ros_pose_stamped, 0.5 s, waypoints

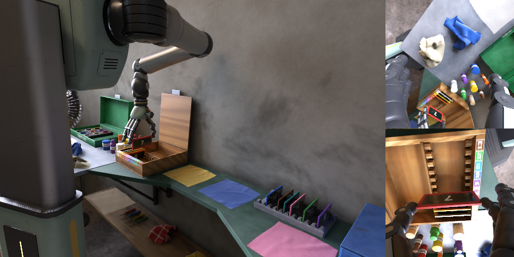R 409 -8 141, 0 0 -100, -90 43 0, 103, tips 0 -63 145, 23 78 145, 0 58 147, -23 78 145. L 368 373 302, -1 0 -100, 97 25 -1, 126, tips 0 76 145, 23 -74 147, 0 -74 147, -23 -74 147. Base. Camera -543 -585 454, 92 32 -24, 33 -94 2
right_pose: {position: {x: 0.4092, y: -0.0085, z: 0.1414}, orientation: {x: -0.534, y: 0.846, z: 0.001, w: 0.002}}
right_gripper: {position: 0.1032}
right_thumb: {thumb_x: 0.0000, thumb_y: -0.0633, thumb_z: 0.1452}
right_index: {index_x: 0.0230, index_y: 0.0784, index_z: 0.1453}
right_middle: {middle_x: 0.0000, middle_y: 0.0576, middle_z: 0.1466}
right_ring: {ring_x: -0.0230, ring_y: 0.0784, ring_z: 0.1451}
left_pose: {position: {x: 0.3677, y: 0.3732, z: 0.3024}, orientation: {x: -0.611, y: -0.792, z: 0.002, w: 0.003}}
left_gripper: {position: 0.1261}
left_thumb: {thumb_x: 0.0000, thumb_y: 0.0757, thumb_z: 0.1449}
left_index: {index_x: 0.0230, index_y: -0.0741, index_z: 0.1465}
left_middle: {middle_x: 0.0000, middle_y: -0.0741, middle_z: 0.1465}
left_ring: {ring_x: -0.0230, ring_y: -0.0741, ring_z: 0.1465}
base: {forward: 0.0000, left: 0.0000, turn_left: 0.000}

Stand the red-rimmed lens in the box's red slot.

right_pose: {position: {x: 0.4194, y: 0.0243, z: 0.1182}, orientation: {x: -0.532, y: 0.847, z: -0.002, w: 0.001}}
right_gripper: {position: 0.0883}
right_thumb: {thumb_x: 0.0000, thumb_y: -0.0546, thumb_z: 0.1470}
right_index: {index_x: 0.0230, index_y: 0.0792, index_z: 0.1448}
right_middle: {middle_x: 0.0000, middle_y: 0.0446, middle_z: 0.1480}
right_ring: {ring_x: -0.0230, ring_y: 0.0787, ring_z: 0.1449}
left_pose: {position: {x: 0.3677, y: 0.3730, z: 0.3025}, orientation: {x: -0.611, y: -0.792, z: 0.002, w: 0.003}}
base: {forward: 0.0004, left: -0.0008, turn_left: 0.001}
